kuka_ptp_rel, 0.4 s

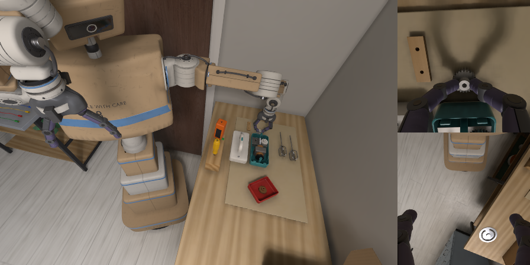R joints 155 -13 -107 72 -85 69 78, 284 -12 471, 0 0 -100, 0 100 0, 126, tips 0 -74 146, 0 74 147. L joints 89 65 126 73 57 9 14, 32 706 35, 0 0 -100, 43 90 0, 12, tips 0 16 146, 0 -13 147. Torso joints 551. Base. Camera 600 197 838, -60 15 -78, 21 98 3

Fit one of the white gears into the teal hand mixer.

R: PTP_REL {A1 -0.01, A2 0.05, A3 0.03, A4 0.05, A5 -0.01, A6 -0.03, A7 0.01}
L: PTP_REL {A1 0.46, A2 -0.20, A3 -0.89, A4 0.24, A5 0.47, A6 -0.08, A7 0.08}
L: GRIP(0.0)
L: SET_thumb({thumb_x 0.0, thumb_y -4.9, thumb_z -3.4})
L: SET_index({index_x 0.0, index_y 8.4, index_z -5.6})
